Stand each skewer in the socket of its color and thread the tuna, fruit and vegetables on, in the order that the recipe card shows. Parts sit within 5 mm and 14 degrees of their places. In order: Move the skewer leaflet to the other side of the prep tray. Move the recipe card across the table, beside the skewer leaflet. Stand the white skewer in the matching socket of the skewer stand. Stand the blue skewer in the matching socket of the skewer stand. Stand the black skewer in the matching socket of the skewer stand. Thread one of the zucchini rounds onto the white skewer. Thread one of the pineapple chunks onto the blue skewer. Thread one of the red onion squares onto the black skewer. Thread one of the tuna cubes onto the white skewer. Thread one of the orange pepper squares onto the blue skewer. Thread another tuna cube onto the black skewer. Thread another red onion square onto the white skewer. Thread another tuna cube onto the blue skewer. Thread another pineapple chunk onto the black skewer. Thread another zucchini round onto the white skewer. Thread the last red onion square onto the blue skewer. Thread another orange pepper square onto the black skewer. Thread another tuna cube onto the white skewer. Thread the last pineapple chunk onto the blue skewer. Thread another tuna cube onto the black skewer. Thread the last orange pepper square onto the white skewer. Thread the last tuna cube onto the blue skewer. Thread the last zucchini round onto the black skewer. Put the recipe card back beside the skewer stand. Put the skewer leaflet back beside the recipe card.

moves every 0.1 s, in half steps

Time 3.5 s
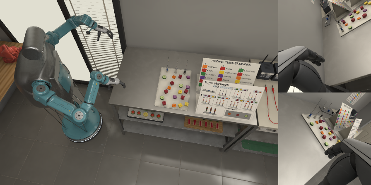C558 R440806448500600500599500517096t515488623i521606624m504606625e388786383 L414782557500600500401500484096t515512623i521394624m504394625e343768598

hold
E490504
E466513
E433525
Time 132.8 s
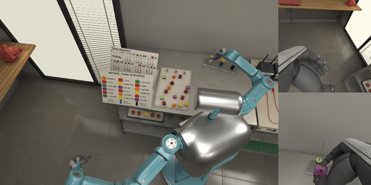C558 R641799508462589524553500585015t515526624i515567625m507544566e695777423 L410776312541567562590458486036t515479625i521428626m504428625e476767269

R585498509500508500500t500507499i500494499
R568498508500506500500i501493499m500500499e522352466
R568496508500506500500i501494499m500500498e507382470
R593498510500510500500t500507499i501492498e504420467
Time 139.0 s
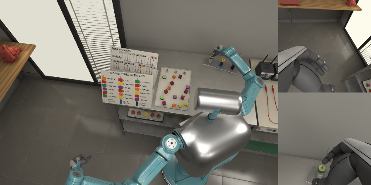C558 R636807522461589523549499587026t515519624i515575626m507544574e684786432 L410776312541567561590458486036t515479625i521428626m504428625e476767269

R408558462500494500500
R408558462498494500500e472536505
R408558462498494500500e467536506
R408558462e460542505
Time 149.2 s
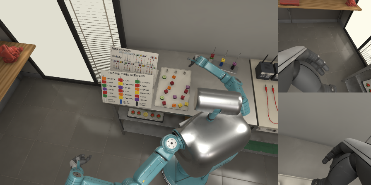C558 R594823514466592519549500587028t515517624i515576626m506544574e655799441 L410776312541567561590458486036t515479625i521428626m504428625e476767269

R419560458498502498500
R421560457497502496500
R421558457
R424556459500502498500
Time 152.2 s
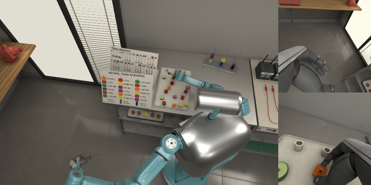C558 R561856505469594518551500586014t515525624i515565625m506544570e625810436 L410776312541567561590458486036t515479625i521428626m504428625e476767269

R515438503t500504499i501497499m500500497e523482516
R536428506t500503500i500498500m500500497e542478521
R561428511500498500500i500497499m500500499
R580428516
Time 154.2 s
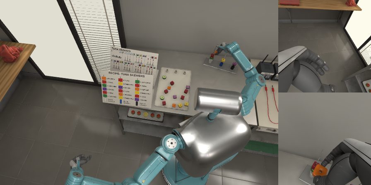C558 R646798521468593516545500589015t515525624i515566625m507544567e685781432 L410776312541567562590458486036t515479625i521428626m504428625e476767269

R609500521500498500500i501495499m500501500
R607500520t500506499i501494499m500501499
R603500518t500507499i501493499m500501498
R586500517500498500500t500508498i501492498m500500497
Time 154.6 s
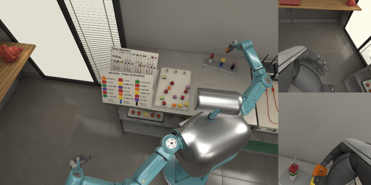C558 R668798525468593516544500590015t515525624i515565625m507545566e691777428 L410776312541567562590458486036t515479625i521428626m504428625e476767269

R561500511t501509498
R534500506t501510498i501491498m500500498
R513500502t501508498i501493498
R502500502t500505499i500495499
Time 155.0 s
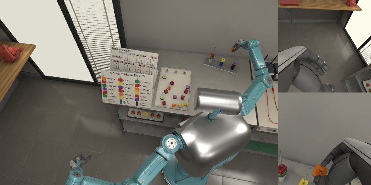C558 R677798527467593515543500590014t515526624i515565625m507545563e691776428 L410776312541567561590458486036t515479625i521428626m504428625e476767269

Rt500504499i500496499m500500502
Rm500500503
R496502503t501505499m500500504
R486504515502502500500
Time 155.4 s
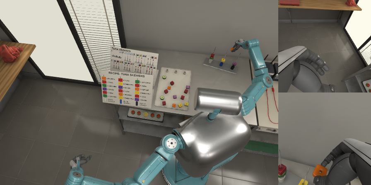C558 R677798527468593515543500590015t514525624i515566625m507544566e690776428 L410776312541567561590458486036t515479625i521428626m504428625e476767269

R473506529
R469508532
R476508525
R488512512
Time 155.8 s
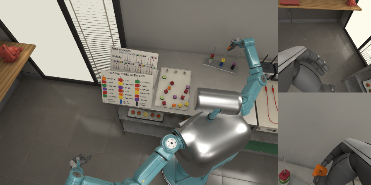C558 R672800533468593516544500590015t515525624i515566625m507544567e684778434 L410776312541567561590458486036t515479625i521428626m504428625e476767269

R496516503
R500520500
R502526500
R500550500
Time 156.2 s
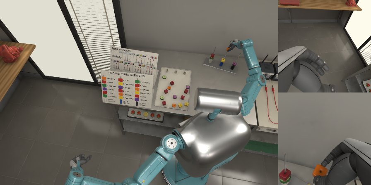C558 R671803533468593516544499590015t515525624i515566625m507544567e684780433 L410776312541567561590458486036t515479625i521428626m504428625e476767269

R500574500
R500588500
R500588502e500524490
R500588500
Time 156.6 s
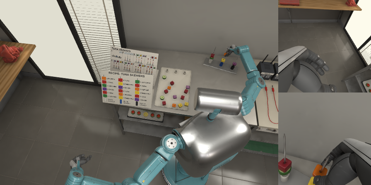C558 R671818533468593516544500590015t515525624i515566625m507544567e684785431 L410776312541567561590458486036t515479625i521428626m504428625e476767269

R500584500
R500558500
R500526500
hold
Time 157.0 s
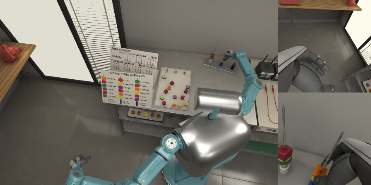C558 R671833533468593516544500590015t515525624i515566625m507544567e683790430 L410776312541567561590458486036t515479625i521428626m504428625e476767269

hold
R500500500
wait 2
Rt500502500i501498500
R500498500t501500500i500499500
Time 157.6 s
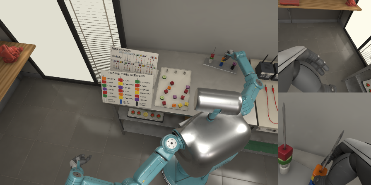C558 R671833533468593516544499590015t515525624i515566625m507544567e683790430 L410776312541567561590458486036t515479625i521428626m504428625e476767269

R500496500t500499500i500501500
R500494500t500498500i500502500
R500482500t500498500i500502500
R500466500t500497500i500505500m500500501
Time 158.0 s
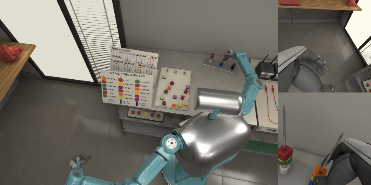C558 R671832533468593516544499590018t515523624i515568626m507545567e683789430 L410776312541567561590458486036t515479625i521428626m504428625e476767269

R500436500t500495500i500507500m500499503
R500412500t500496500m500498504
R500394500t500498500m500499505
R498392498t500499500
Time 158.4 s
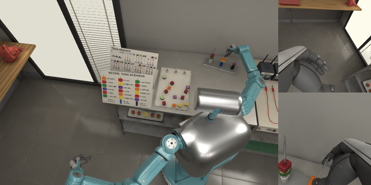C558 R671818533468593516544499590025t515519624i515574626m507543571e685783432 L410776312541567561590458486036t515479625i521428626m504428625e476767269

R489404494498496500500m500501503
R474430488498492502500
R446476479499484506500
R419516470499478508500
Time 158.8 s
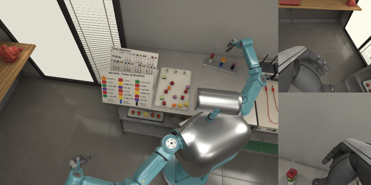C558 R665800531465593514539501592026t515519624i515575626m507544574e685779433 L410776312541567561590458486036t515479625i521428626m504428625e476767269

R406538464499474508500
R404540462500474510500e511518484
R404542462498472511500
R404542462498472511500
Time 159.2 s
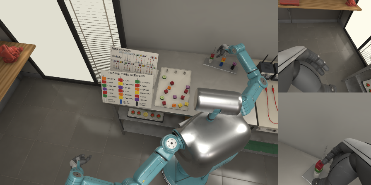C558 R647807523459591508523502597026t515519624i515575626m507544574e687784430 L410776312541567561590458486036t515479625i521428626m504428625e476767269

R404542462500472510500
R404542462500472510500
R404540462500472510500
R404542462497474509500
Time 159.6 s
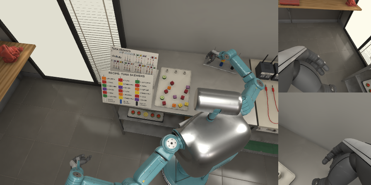C558 R624817514451587497500504600026t515519624i515575626m507544574e684791429 L410776312541567561590458486036t515479625i521428626m504428625e476767269

R404542462497474509500
R404542462500472510500
R402540463500472510500
R402542463500474510500
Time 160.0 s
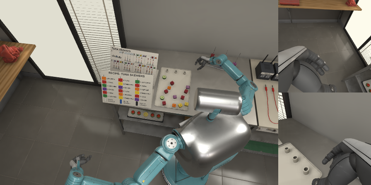C558 R606824507448584487483504598026t515519624i515575626m507544574e676799431 L410776312541567561590458486036t515479625i521428626m504428625e476767269

R402540465500474510500
R404542464500472510500
R404540464499472508500
R404540462499474508500
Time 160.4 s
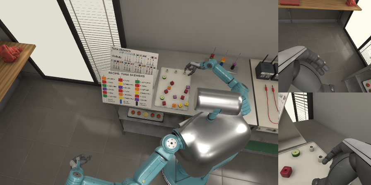C558 R586833498446581476463503593026t515519624i515575626m507544574e665806432 L410776312541567561590458486036t515479625i521428626m504428625e476767269

R406540464499476508500
R413538467499476508500
R435528475499482506500
R458518483499488504500
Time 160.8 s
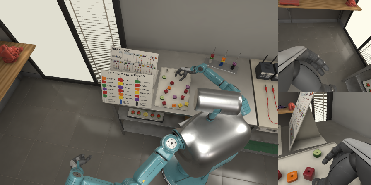C558 R565842490447577465446501584026t515519624i515575626m507544574e653811433 L410776312541567561590458486036t515479625i521428626m504428625e476767269

R481506493
hold
hold
hold
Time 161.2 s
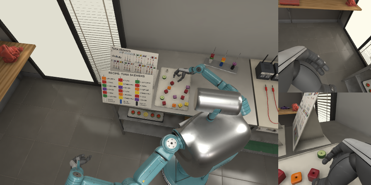C558 R563842489447577464444500583026t515519624i515575626m507544574e651812434 L410776312541567561590458486036t515479625i521428626m504428625e476767269

R483514495
R464528492500498502500
R462534491
R471532495
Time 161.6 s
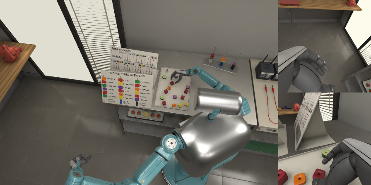C558 R557847488447576463443500582026t515519624i515575626m507544574e646814433 L410776312541567561590458486036t515479625i521428626m504428625e476767269

R485534497
R494534499t500503500i500497500
R500530500t500509500i500491500
R500522500t500503500i500495500
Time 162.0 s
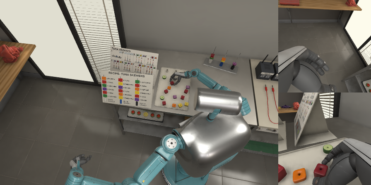C558 R555854488447576463443500582021t515522624i515572626m507544574e643815432 L410776312541567561590458486036t515479625i521428626m504428625e476767269

R500512500t501505499i501495499m500500499
Rt500501500i500497500m499500500
Rt500503500i500495500
Rt500503500
Rt500501500i500499500
Rt500505499i500495498m500500499
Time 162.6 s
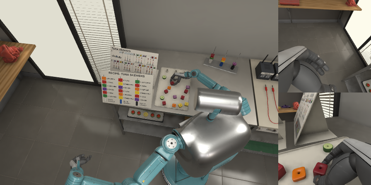C558 R555855488447576463443500582014t515526624i515566626m506544574e643816432 L410776312541567561590458486036t515479625i521428626m504428625e476767269

Rt501509498i501490497m500500497
R500492500t501512497i502488496
R500476500m500500497
R509456503500502500500t501512497m500500497
